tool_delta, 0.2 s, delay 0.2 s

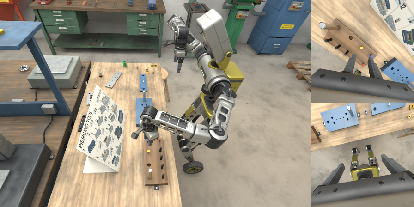R 169 587 892, 0 100 0, -7 0 100, 110. L 5 751 447, 0 100 0, -52 0 86, 35. Base. Camera 921, 4 73 69, 100 -5 0

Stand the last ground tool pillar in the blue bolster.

R500500500 L543412498500500496500
